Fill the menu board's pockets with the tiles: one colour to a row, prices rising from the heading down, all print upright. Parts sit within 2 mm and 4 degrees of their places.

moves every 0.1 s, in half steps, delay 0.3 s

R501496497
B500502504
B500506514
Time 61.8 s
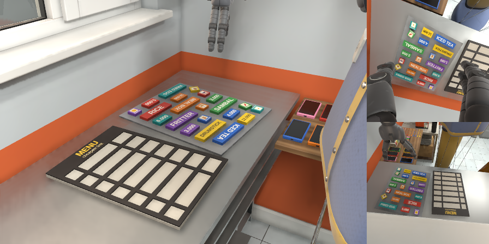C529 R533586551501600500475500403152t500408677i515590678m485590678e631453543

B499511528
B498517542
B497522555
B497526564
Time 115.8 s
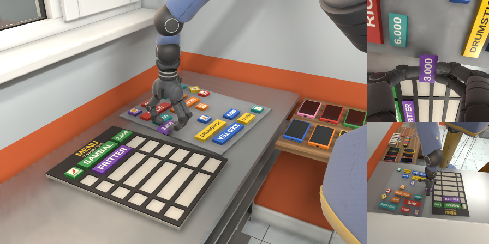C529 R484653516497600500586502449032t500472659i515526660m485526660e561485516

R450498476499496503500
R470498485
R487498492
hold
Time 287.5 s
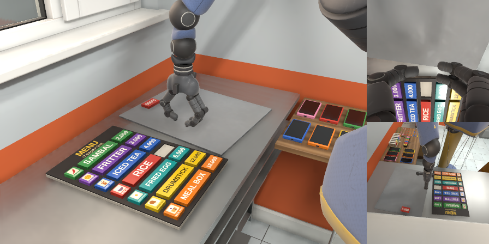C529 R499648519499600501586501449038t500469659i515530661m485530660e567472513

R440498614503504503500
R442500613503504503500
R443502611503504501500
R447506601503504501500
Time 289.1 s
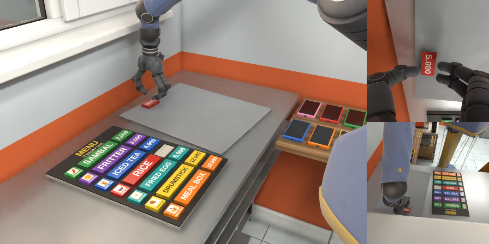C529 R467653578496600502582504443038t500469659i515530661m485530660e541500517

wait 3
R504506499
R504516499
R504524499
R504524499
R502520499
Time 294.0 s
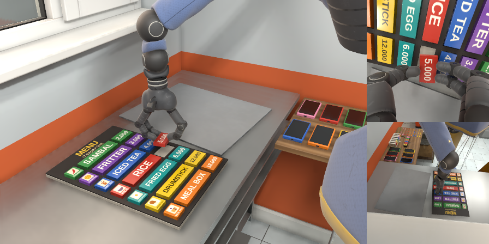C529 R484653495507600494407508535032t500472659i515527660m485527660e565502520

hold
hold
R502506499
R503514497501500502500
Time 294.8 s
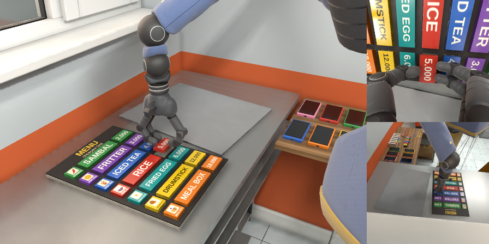C529 R485656492506600494412508546032t500472659i515527660m485527660e564503520

R502504499501502502500
R500502500
R502502499506500504500
R503502497508500506500
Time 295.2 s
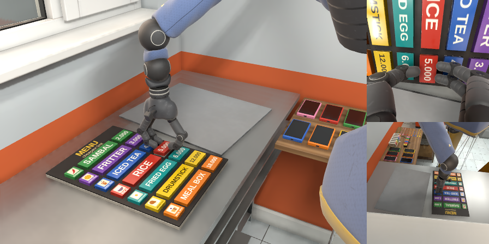C529 R485658492506600494412508546032t500472659i515527660m485527660e563504520

R503500497508500506500
hold
hold
hold
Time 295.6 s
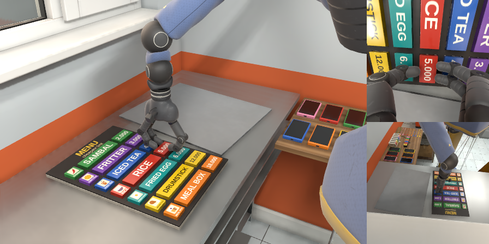C529 R485659492503600498412504547032t500472659i515527660m485527660e563504520

Rt500503499i500498500m500498500
R501494497t500500501i500499500m500499500
R501488497t500498500i500502500m500502500
R501482497t500497500i500503500m500503500
R503466495t500492500i500508500m500508501
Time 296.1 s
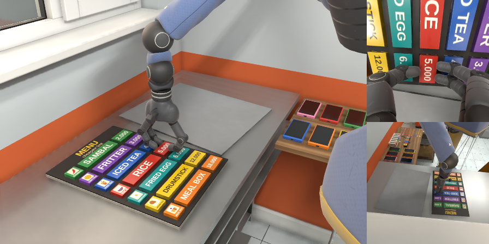C529 R485659492502600499412503547032t500472659i515527660m485527660e564503520

R505450490t500490506i500515512m500515513
R506430479t500486515i500511514m500512515e527490498
R508416468t500489515e533490498
R509404461i500505506m500504505e535486497
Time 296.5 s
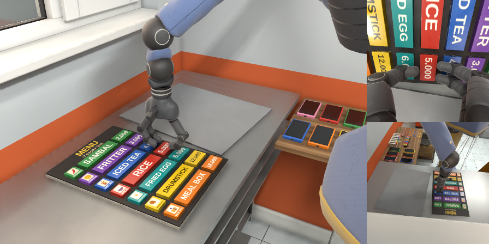C529 R485656492502600499412503547039t500468659i515530660m485530660e565502520

R507398458t500496503e528482495
R507398458499500498500t500499500i500503502e528486497
R508402460t500500499m500501501e524484496
R508414466e512462492
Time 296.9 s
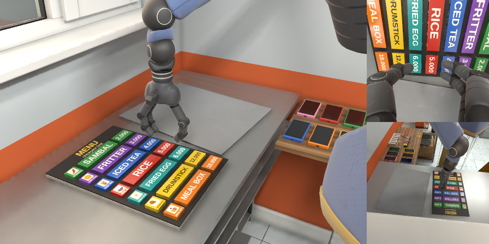C529 R487640486502600499412502547067t500454676i515543675m485543675e573499520

R507428468e499456490
R503446476e498464492
R501464485e500474494
R501482491
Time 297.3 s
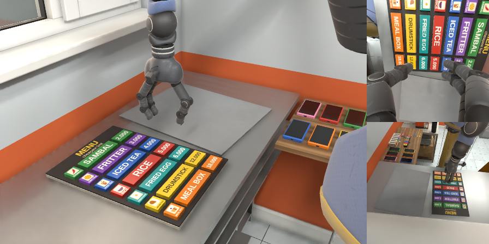C529 R488620479502600499412502547070t500453676i515546677m485546677e579493519

hold
R501496497
hold
hold
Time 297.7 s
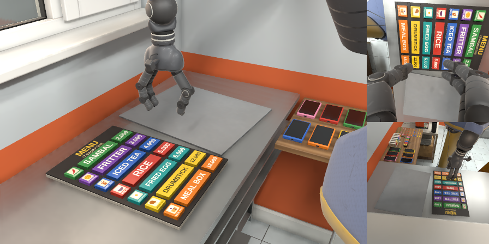C529 R489612475502600499412503547070t500453676i515546677m485546677e579487517

hold
R501498497
hold
hold
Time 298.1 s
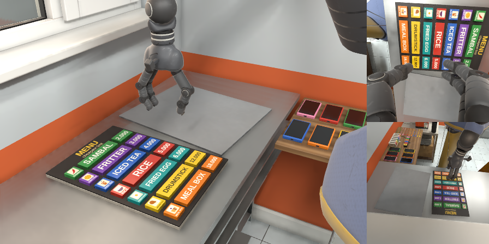C529 R489612475502600499412503547070t500453676i515546677m485546677e579487517

hold
hold
hold
hold
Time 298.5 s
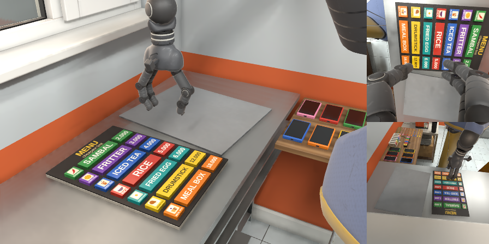C529 R489612475502600499412503547070t500453676i515546677m485546677e579487517

hold
hold
hold
hold
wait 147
done
